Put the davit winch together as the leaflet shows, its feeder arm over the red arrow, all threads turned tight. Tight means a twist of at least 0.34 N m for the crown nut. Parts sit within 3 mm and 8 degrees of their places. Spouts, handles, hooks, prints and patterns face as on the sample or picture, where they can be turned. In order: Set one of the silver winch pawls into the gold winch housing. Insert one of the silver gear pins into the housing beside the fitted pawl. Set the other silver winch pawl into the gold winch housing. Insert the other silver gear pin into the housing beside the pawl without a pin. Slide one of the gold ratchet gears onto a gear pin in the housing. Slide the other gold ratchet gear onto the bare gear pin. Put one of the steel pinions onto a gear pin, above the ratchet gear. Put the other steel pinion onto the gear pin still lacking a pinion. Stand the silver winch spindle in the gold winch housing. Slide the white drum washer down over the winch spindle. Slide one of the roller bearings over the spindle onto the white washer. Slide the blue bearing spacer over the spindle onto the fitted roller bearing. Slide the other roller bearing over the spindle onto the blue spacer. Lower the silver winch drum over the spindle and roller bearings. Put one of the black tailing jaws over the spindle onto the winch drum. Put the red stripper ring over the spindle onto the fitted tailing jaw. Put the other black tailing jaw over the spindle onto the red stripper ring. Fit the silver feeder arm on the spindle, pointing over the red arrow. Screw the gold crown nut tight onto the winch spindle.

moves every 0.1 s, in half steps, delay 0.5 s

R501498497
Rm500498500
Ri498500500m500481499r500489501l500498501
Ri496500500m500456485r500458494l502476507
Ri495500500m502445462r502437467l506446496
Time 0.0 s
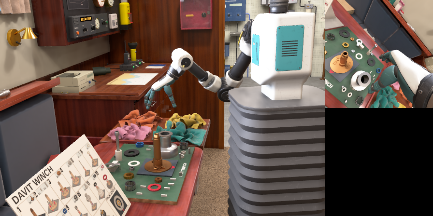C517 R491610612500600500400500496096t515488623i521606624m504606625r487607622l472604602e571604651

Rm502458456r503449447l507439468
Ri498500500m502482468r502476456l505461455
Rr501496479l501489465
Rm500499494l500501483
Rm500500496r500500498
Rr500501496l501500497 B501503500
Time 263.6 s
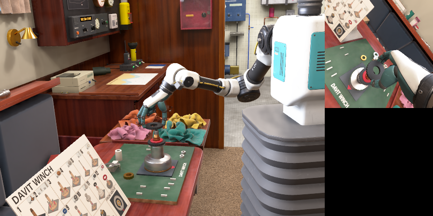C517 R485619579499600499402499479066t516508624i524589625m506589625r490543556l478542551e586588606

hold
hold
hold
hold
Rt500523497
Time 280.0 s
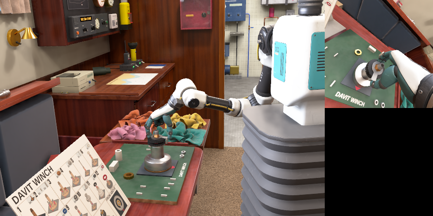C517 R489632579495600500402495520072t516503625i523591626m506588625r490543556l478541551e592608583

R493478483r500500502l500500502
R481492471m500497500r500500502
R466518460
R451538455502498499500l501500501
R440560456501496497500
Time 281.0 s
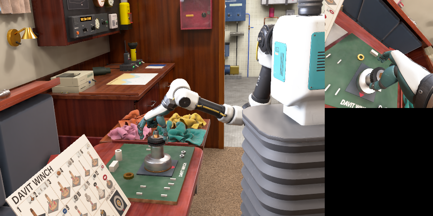C517 R479634570496600500402496521081t515499625i523594625m507594625r490541566l479540559e580614564

R446556486500496500500
R459542491500498500500
R476528495
R490518498
hold
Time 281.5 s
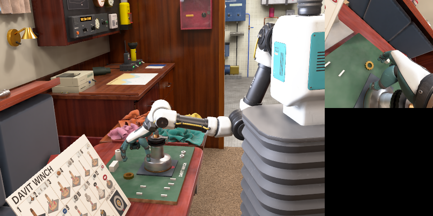C517 R462653562500600500401500515081t515499625i523594625m507594625r490541566l479539560e565613551

R502500499
hold
hold
hold
hold
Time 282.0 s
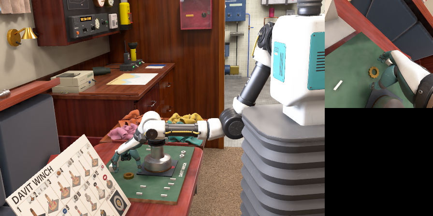C517 R456661561500600500401500514081t515499625i523594625m507594625r490541566l479539560e559611548

R504496500
hold
R504496498
hold
hold
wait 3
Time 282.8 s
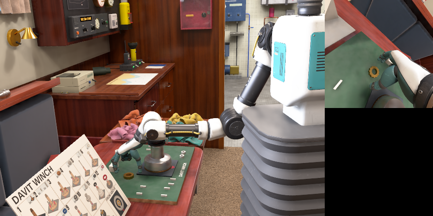C517 R456661561500600500401500514081t515499625i523594625m507594625r490541566l479539560e559611549

Rt500511500i500494500m500490500
R502498499
R502500499i500494500m500495500
R502502499t500502499i500495500m500497500
R501502497t500502500i500497500m500497500
R501502497t501512499i500493500m500492499r500500498l500500498
Rt500501500i500499500m500499500r500499500l499500500
R502500499t500498500m500502500l500500501
R502502499r500500501l500500501
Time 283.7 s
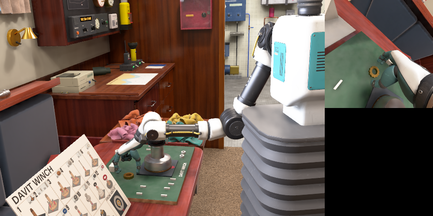C517 R456662561500600500401500514062t515509625i523587625m507586625r490541566l479539560e559612549

R502506499500498500500
R502512499
R502514499t500499500
R503510497
hold
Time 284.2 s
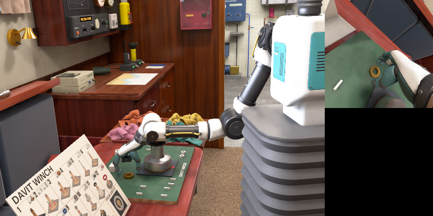C517 R456663561500600500401500514059t515511624i523584625m507584625r490540566l479539560e559611548

hold
hold
R502498499
Rt500506500i500494500m500494500
Rt500512500i500488500m500488500
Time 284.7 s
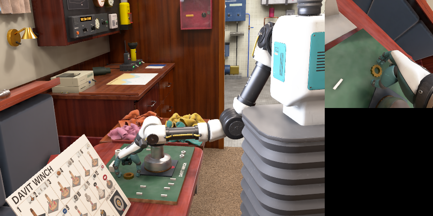C517 R456666561500600500401500514060t515510624i523584625m506584625r490540566l478539560e559611548

Rt500512500i500488500
Rt500511500i500489500m500488500
Rt500510500i500495500m500496500
Rt500499500i500501500m500496500
Rt501507498i500497499m500498499r500500499
Rt501515496i499493498m500494498r500500497l501500497
Rt502523495i499489498m500491497
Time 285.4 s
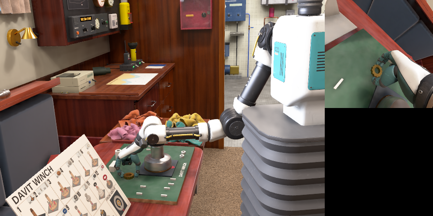C517 R457666561500600500401500514039t515518625i524572625m506572625r490540566l478539560e559611548

Rr500500497
Ri499489498m499490497r500500497l501500497
Rt501521495m499489497r500500497
Rr500500497
Rr500500497l500500498
R501492497
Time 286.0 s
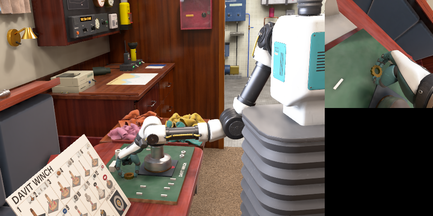C517 R456666561500600500401500514035t515520624i524570625m507570625r490540563l479539557e559611548

R501484497
R504466500i498489497r499501498l500501498
R510448504
R520428511
R531410517
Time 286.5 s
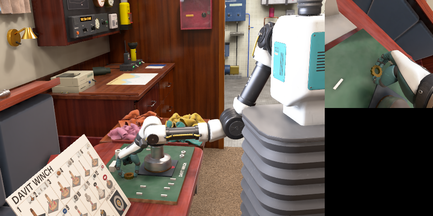C517 R456666561500600500401500514035t515521624i524570625m506570625r491540559l479539553e559611548

R542398522r500502499l500501499
R550396527
R556398531
R560402535
R564408540500500500500
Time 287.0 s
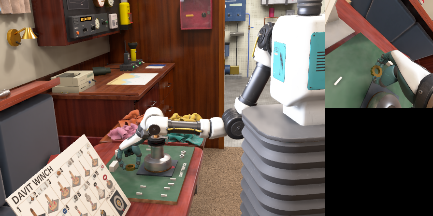C517 R460652564500600500401500514035t515520624i524570625m506570625r490540557l479540552e563613552

R567418541
R563438537
R554462531
R539486521
R522504510
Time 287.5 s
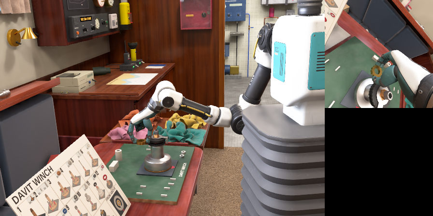C517 R475627573499600500401499514034t515520624i524570625m506570625r490542556l478541551e572611568

R507508501
R501504497
hold
hold
hold
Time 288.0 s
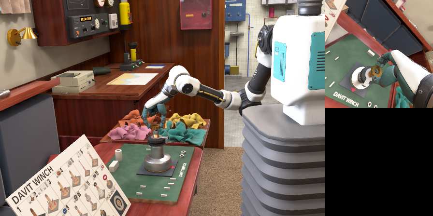C517 R485621579499600500401499514034t515520624i524570625m506570625r490542556l478541551e583603589

hold
hold
R499498498
hold
R498496496
R498496496
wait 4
